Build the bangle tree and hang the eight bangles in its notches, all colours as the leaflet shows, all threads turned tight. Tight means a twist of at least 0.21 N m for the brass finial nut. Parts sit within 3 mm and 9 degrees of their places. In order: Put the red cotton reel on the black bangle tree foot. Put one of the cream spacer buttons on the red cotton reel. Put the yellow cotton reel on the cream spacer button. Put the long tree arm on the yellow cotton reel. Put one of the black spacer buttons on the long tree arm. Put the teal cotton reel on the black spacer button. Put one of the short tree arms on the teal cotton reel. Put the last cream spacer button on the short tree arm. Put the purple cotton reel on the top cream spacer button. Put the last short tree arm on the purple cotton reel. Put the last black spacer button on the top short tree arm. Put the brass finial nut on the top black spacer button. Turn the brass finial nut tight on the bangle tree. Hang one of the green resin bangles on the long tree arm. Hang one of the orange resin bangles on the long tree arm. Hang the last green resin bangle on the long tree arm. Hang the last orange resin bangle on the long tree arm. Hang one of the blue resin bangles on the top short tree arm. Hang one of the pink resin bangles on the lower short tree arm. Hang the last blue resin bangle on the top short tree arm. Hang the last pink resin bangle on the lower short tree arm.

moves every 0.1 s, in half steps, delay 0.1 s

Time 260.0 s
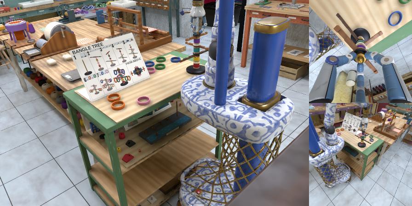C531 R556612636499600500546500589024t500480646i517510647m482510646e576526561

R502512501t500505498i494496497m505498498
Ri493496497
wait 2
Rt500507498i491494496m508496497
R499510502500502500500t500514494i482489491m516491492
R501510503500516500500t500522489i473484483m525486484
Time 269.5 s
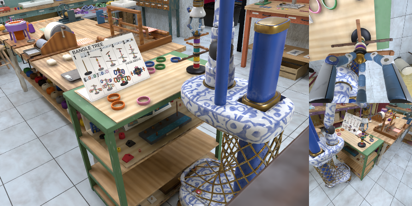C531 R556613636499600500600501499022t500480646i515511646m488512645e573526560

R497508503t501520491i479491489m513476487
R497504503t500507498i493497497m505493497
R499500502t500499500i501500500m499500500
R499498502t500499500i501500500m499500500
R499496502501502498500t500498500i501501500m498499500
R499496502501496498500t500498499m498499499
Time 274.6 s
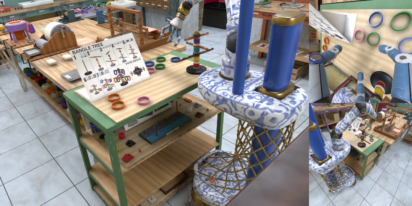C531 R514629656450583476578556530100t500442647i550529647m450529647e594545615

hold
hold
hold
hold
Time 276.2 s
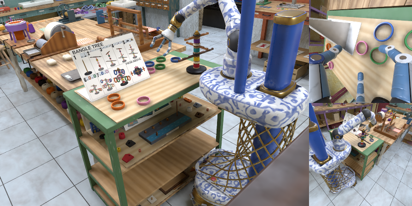C531 R495647657439574471568567530100t500442647i550529647m450529647e588562630

R498548499
R500524500
hold
R502500501
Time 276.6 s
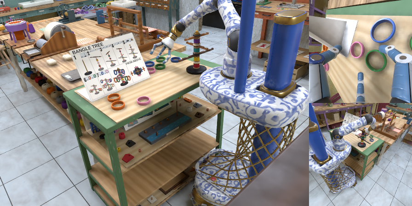C531 R493657657436571469564570530100t500442647i550529647m450529647e589570635

hold
hold
hold
R498518499499500502500
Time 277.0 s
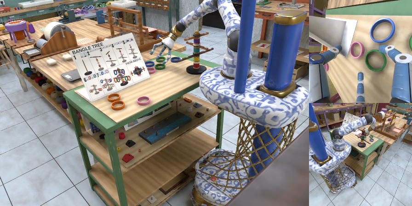C531 R494657657436571470564570530100t500442647i550529647m450529647e589570635

R499536497
R500542500
R500540500
R500530500
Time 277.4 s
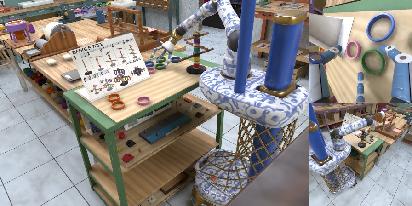C531 R493665657436570469564571530100t500442647i550529647m450529647e589575637

R500522500
R500510500
hold
hold
Ri486493499m514493499
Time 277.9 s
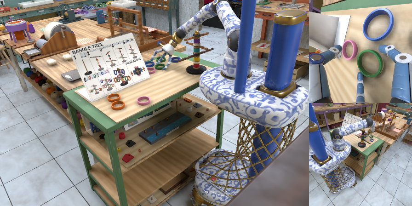C531 R493668657436570469564571530099t500442647i550528647m450528647e588578638

Ri485492499m515493499
hold
Ri492497500
Ri492499500
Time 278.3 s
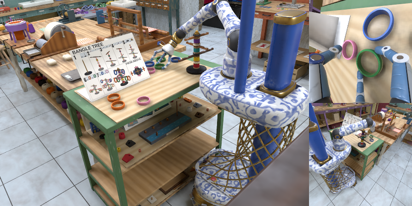C531 R493669657436570469564571530087t500442647i543522646m457523646e588578638

Ri493500500
hold
hold
hold
R501478498504500495500
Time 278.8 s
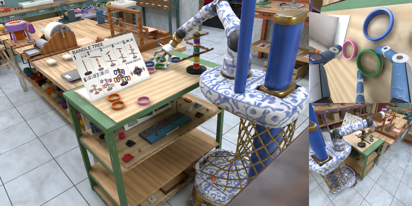C531 R493669657436570469564571530088t500442647i543523647m457523646e588578638

R500454494508500490500
R501444479515498482500
R501450462518496472500
R500458451519496469500
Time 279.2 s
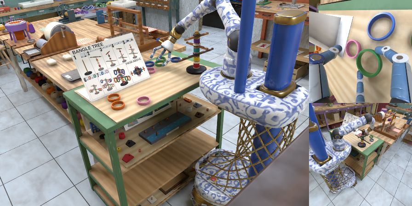C531 R494661655441577474568564534088t500442647i543523647m457523646e585567633

R503464444520496467500
R504472440522496467500e446428418
R505476438522496467500e447440416
R505480436520496467500e446450418
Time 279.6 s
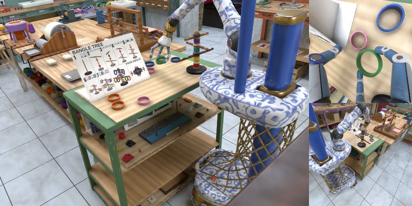C531 R495654644461591486580541544088t500442647i543523647m457523646e574549617

R506482434521496465500
R508486435521496465500
R508488435519496464500
R510492436519496464500
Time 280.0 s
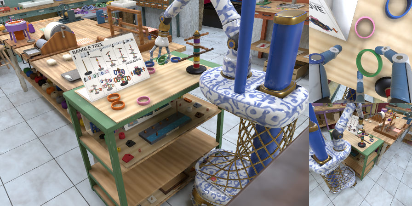C531 R497650631484599499585514551087t500442647i543523647m457523646e564540600

R511494434519494464500
R513496433519494464500
R514500435519496464500
R519502439519496464500
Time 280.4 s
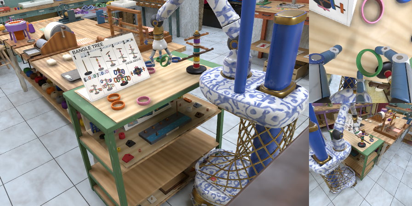C531 R500648618509599513583486554087t500442647i543523647m457523646e555538586

R523506440519496464500e459516465
R530512445519496464500e459520471
R536518458518496466500
R538522482514498471500
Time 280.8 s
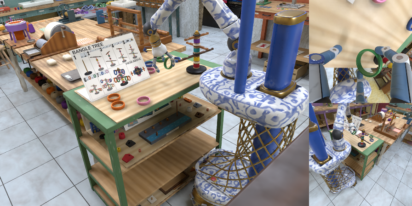C531 R506649606532591527575458552087t500442647i543523647m457523646e547540578

R535522502510498478500
R521514507
R508504503501500496500
R502500501
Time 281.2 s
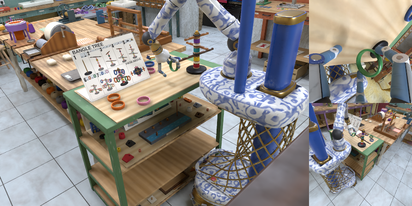C531 R513653604545582534566443549087t500442647i543523647m457523646e542544576

hold
hold
hold
R516498514501496498500
R532496530503492497500
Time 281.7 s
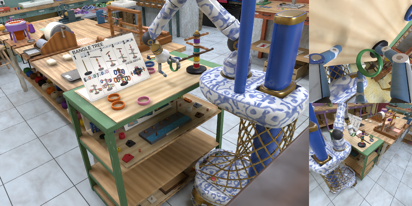C531 R513653605546582534566443549087t500442647i543523647m457523646e541544576

R547496542503494499500
R556500547
R561502549502498501500
R560504546
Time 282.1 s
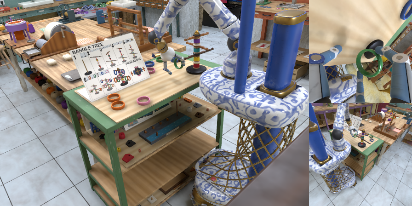C531 R522653613545581537564442551087t500442647i543523647m457523646e546541578

R547502536
R533502526
R518500515
hold
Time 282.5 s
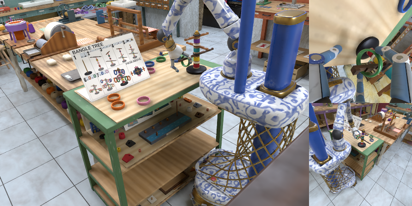C531 R532654621545581538564442551087t500442647i543523647m457523646e551538580

hold
hold
R496506499
R493514495501502498500
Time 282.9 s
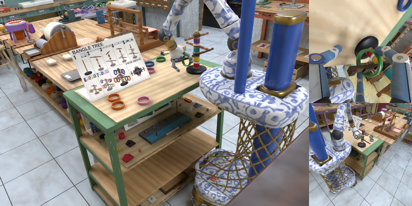C531 R533654621545581538564441550087t500442647i543523647m457523646e551538580

R496514499505502491500
R503512503512502485500
R507510505512500483500
R508510503512500485500e471524503
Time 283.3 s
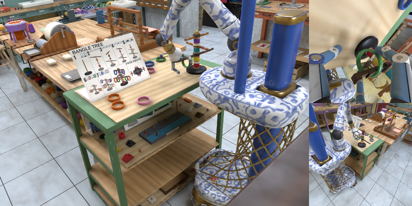C531 R533656622551575541559434546088t500442647i542523647m457523646e546542580

hold
R501504503
hold
hold
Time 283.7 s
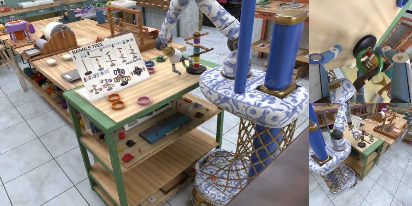C531 R534658622555571544556430543088t500442647i543524647m457523646e542545580

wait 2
Ri495499500m506499500
Ri498500500m502500500
Rt500499500i501500500m499500500
Rt500498500i501501500m499501500
Rt500497500i502501500m498501500
Rt500497500i502502500m498502500
Rt500496500i503502500m497502500
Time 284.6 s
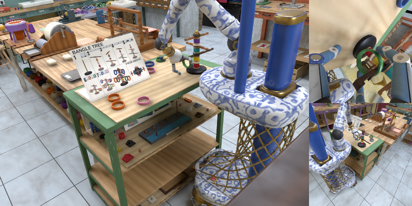C531 R534657622555571544556430544091t500440647i545524647m456523647e542545580

Rt500499500i503502500m497503500
Rt500502500i505503500m495504500
Rt500504500
Ri502502500
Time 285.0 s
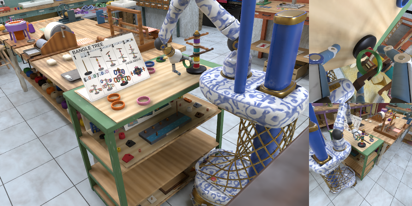C531 R534657622555571544556430544098t500438647i548527647m452526647e542545580

R502500501501500498500t500502500m499501500e488502473
Rm500501500e481504447
Re479504440
Re478508437
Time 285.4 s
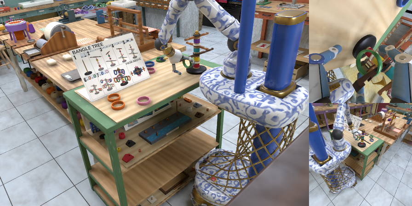C531 R534658622555570544555429543100t500441647i550528647m450528647e540546575

Re478512437
Re479516438
Re479520438
Re479524438
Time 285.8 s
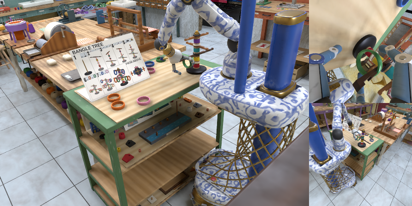C531 R534657622555571544556429544100t500442647i550528647m450529647e535548562

Re479528438
R484500490500498500500e484524450
R464500475
R450500461495492507500
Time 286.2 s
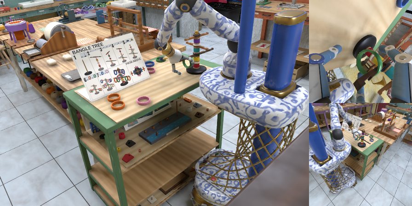C531 R533657621555571544556430544100t500442647i550529647m450529647e531553549

R439498451488484515500
R433496445483478519500
R429496441482474521500
R429494441484472522500
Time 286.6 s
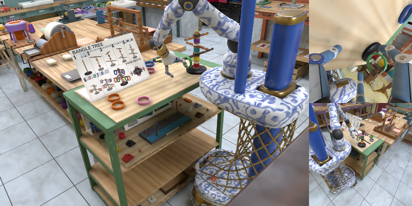C531 R520657611544579544556438555100t500442647i550529647m450529647e534550546

R429494441486472523500
R429494441486472523500
R430492439488472521500
R430492439490472522500
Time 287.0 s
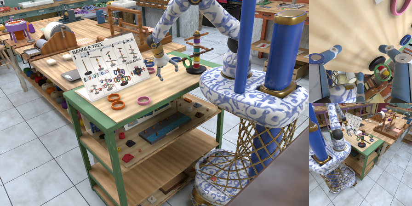C531 R504657598521588542552454572100t500442647i550529647m450529647e541544545

R432492440492472523500
R434492441494470523500
R434490441494470523500
R433490436496470524500
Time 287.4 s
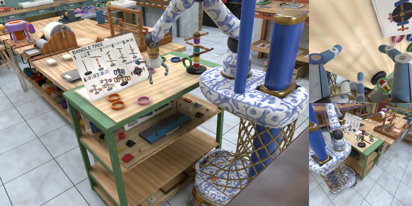C531 R488655585498592539541466585100t500442647i550529647m450529647e545541542

R433490438498470525500
R435490437500470525500
R437490438501470526500
R435488437503472527500
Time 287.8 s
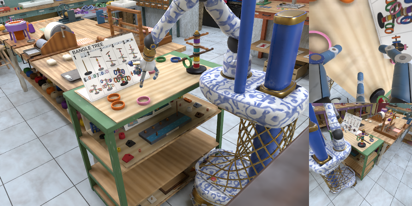C531 R472653572474590534526473593100t500442647i550529647m450529647e547541538

R435488437506472525500
R436490435508472526500
R436492435508472526500
R438492434510474527500
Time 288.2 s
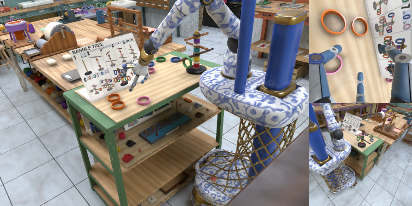C531 R457650557451582529511473596100t500442647i550529647m450529647e547544528

R438496434511474529500
R442510435513476528500
R447528439513478528500
R465542456513482524500
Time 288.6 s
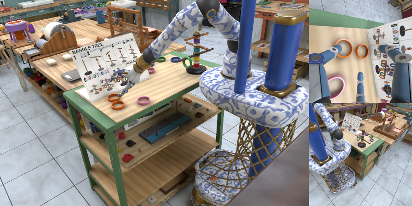C531 R444650543432569524499466594100t500442647i550529647m450529647e547555512

R484546480509488518500e508600424
R497534497505494510500e506570451
R499516502502496505500e504534478
Re500510494
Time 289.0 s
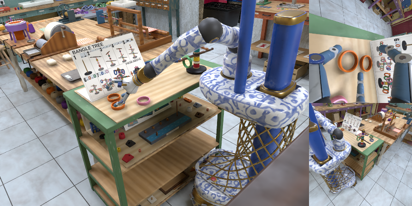C531 R438658536422559521494460591100t500442647i550529647m450529647e548573498

hold
hold
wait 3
R501500503
hold
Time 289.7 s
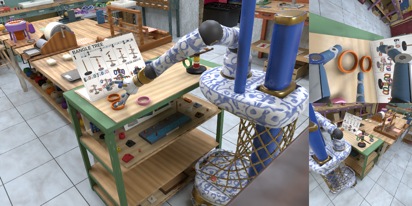C531 R438658536421558520494459591100t500442647i550529647m450529647e548575497

hold
R492506510500502500500
R484514516502502501500
R487528512
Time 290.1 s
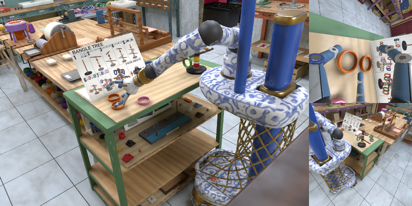C531 R438659537421558521494459591100t500442647i550529647m450529647e547575497

R496536505
R502532501
R502522501
R500510500
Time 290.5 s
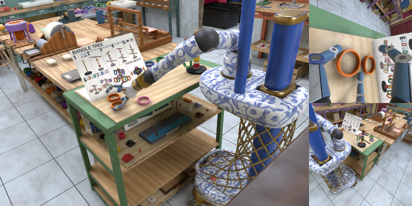C531 R436665539421557522495459591100t500442647i550529647m450529647e545582496

hold
hold
Rt500515500m514492500
Rt500517499m515491499
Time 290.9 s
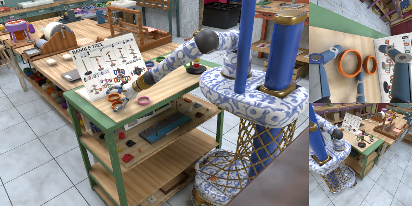C531 R436666539421557521495459591099t500442647i550529647m450529647e544583496

Rt500514499
Rm507494499
Rm505492500
hold
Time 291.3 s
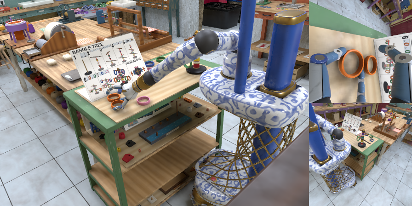C531 R436667539421557522495459591087t500453647i550529647m459527647e544583496

hold
Rm506492499
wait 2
R502474501501498496500
R505450504503498491500
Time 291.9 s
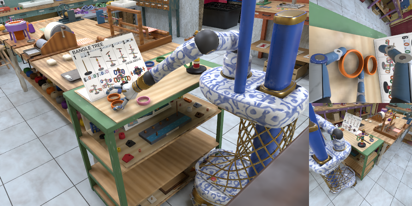C531 R436667539421557522495459591087t500453647i550529647m458526647e544583496

R521440520509496480500
R535442533512492470500
R545446541512490466500
R551454548512488466500
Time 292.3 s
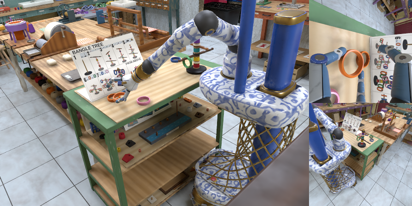C531 R440656543428566523486454588087t500453647i550529647m458526647e545563507

R554462551512488466500
R555468553513488464500
R557472556511486463500
R559476555508486465500
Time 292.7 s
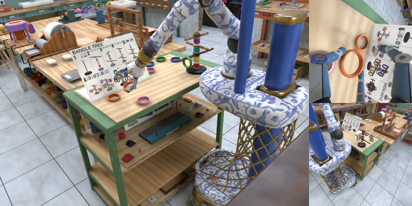C531 R452648554444579524467452581087t500453647i550529647m458526647e547543532

R559480555508486465500
R559486555508486465500
R561490555506486464500
R561492555504484463500
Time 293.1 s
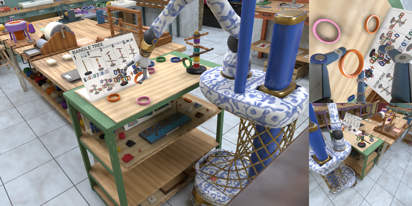C531 R466644566463589525447457573087t500453647i550529647m458526647e551535551

R561494555504484465500
R561498555504484465500
R561502555502486463500
R560504557502486463500
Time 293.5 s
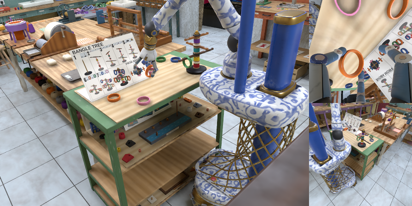C531 R480643577483595526430470565087t500453647i550529647m458526647e554533560

R560506557502484465500
R562510553500484464500
R562514553498484463500
R560518553497484465500
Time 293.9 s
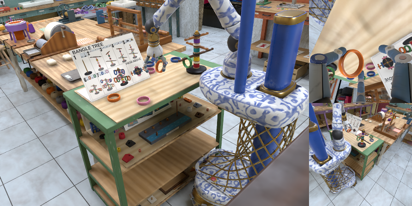C531 R493644589505596526417490555087t500453647i550529647m458526647e554534566

R562522553497486465500
R559524548497486465500
R551526541497488471500
R538522530498492482500
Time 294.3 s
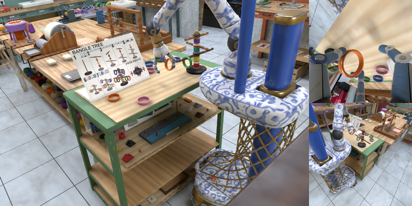C531 R507648600526593525412513545087t500453647i550529647m458526647e550536571

R522512516499496491500
R507504505
hold
hold
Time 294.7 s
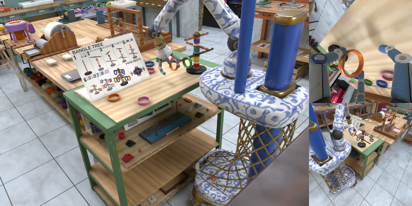C531 R513651604533591525411521542087t500453647i550529647m458526647e548538574

R521502518503502497500
R541504534504504495500
R545504535501504496500
R539504528
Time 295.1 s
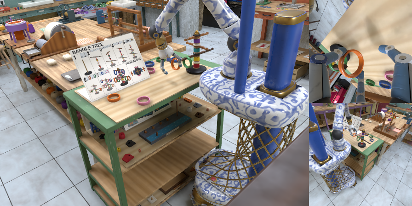C531 R517652608535590526413522543087t500453647i550529647m458526647e549538574

R524504517
hold
hold
hold
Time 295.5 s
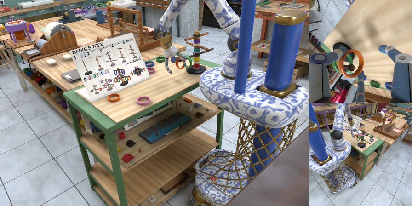C531 R522653612536590526413522544087t500453647i550529647m458526647e551537576

R501506503
R501514504501502498500
R502514505505502493500
R504512506511500487500
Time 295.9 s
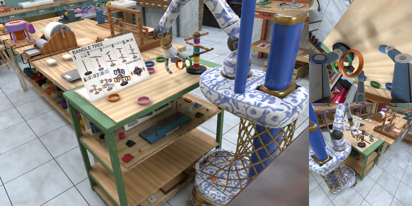C531 R522654612537589526413523544087t500453647i550529647m458526647e550538576

R505510504514500484500
R505510504512500485500
R504506501507500492500
hold
